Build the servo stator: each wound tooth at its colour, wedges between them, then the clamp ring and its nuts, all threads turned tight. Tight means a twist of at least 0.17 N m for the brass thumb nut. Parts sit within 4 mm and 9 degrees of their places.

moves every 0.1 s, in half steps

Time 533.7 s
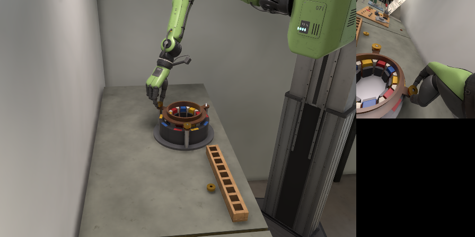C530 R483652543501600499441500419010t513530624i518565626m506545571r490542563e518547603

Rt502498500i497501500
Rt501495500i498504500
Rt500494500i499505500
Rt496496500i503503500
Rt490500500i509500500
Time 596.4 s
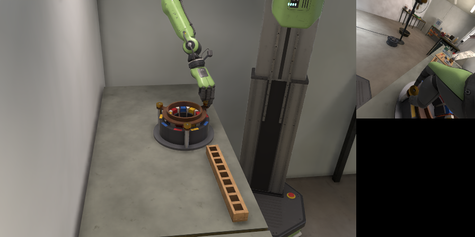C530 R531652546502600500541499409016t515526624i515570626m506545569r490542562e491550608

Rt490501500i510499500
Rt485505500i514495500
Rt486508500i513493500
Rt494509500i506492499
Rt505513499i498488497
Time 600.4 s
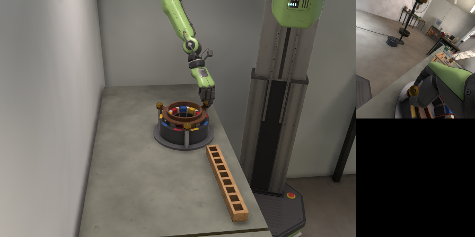C530 R531652546502600500541500409017t512525625i518570626m506545569r490542562e491550608

Rt485506500i515494500
Rt487508499i513493499
Rt496510499i504491499
Rt507514499i496487497
Rt513517498i491483495
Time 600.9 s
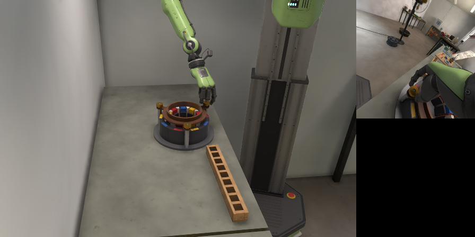C530 R531652546502600500541500409001t501536624i530560625m506545569r490542562e491550608

Rt515511499i492486496
hold
Rt514511498i493487495
Rt514513496
Rt514514495i494485493
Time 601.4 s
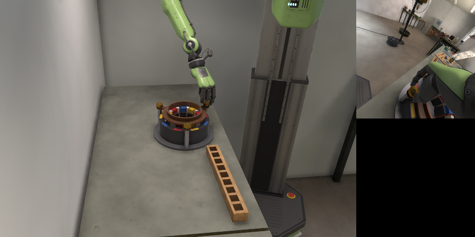C530 R531652546502600500541500409007t506532625i525563626m506545569r490542562e491549607

Rt513516494i494484493
Rt512517493
Rt511518494i495483494
Rt510519493
Rt502499500i496500500
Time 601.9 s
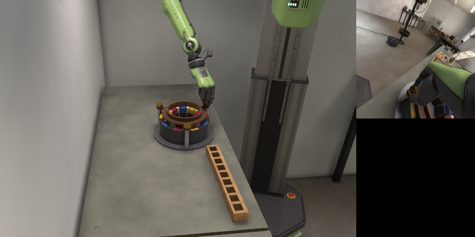C530 R530652546502600500541500409011t516529625i516566626m506545569r490542562e491550608

Rt500497499i499503500
Rt499495500i500504500
Rt496497499i503503499
Rt490500500i508500500
Rt485504500i513496500
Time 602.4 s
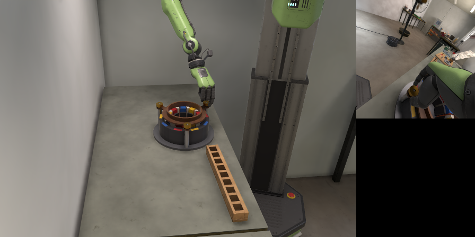C530 R531652546502600500541500409017t509525624i520570626m506545569r490542562e491550608

Rt486508500i514493500
Rt492509500i508492500
Rt503512499i500489498
Rt511516498i492484496
Rt514517497i491483494
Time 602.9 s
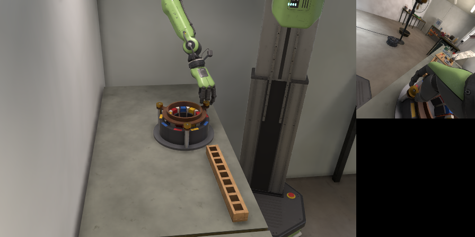C530 R531652546502600500541500409001t501536624i530560625m506545569r490542562e491550608

Rt515510499i493487496
Rt515510498i494487495
Rt515511497i494486494
Rt514513496i493485494
Rt513515494i493485493
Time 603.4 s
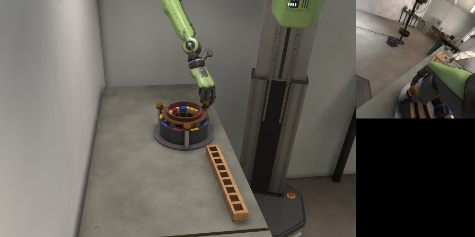C530 R531652546502600500541500409007t507532625i524563626m506545569r490542562e491549607

Rt513516494i494484493
Ri495483493
Rt510518494
Rt508519493i498481494
Rt500498499i498502500
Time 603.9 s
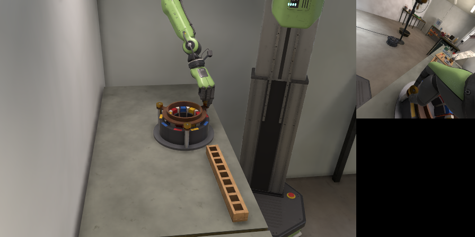C530 R530652546502600500541500409011t516529625i515566625m506545569r490542562e491550608

Rt499495499i500505500
Rt497495500i501504500
Rt493498500i507502500
Rt487502500i512497500
Rt484507500i514493500
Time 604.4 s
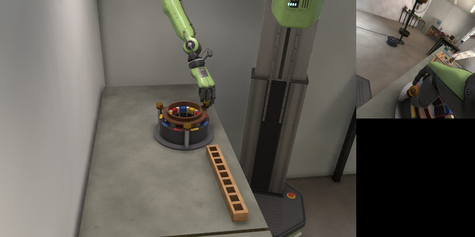C530 R531652546502600500541500409017t509525624i521570626m506545569r490542562e491550608

Rt488509500i510492500
Rt498511500i502490499
Rt509515499i495486497
Rt514517497i491483494
Rt515510498i493486495
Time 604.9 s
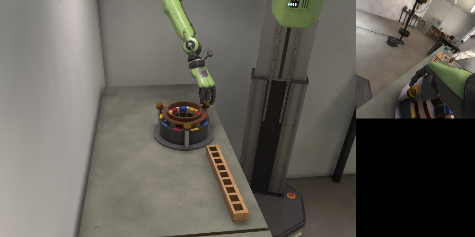C530 R531652546502600500541500409001t501536624i528561626m506545569r490542562e491550608

hold
Rt515511498i494486495
Rt514512496i493486494
Rt514514495i492485493
Rt514515494
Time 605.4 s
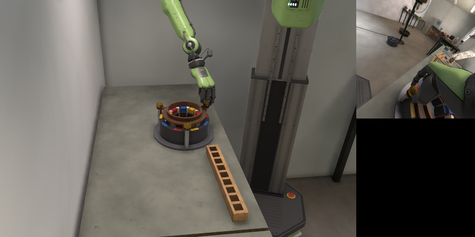C530 R531652546502600500541500409008t508531625i523564626m506545569r490542562e491549607

Rt513517494i495483494
Ri496482494
hold
Rt501499499i496501499
Rt499496499i499503499
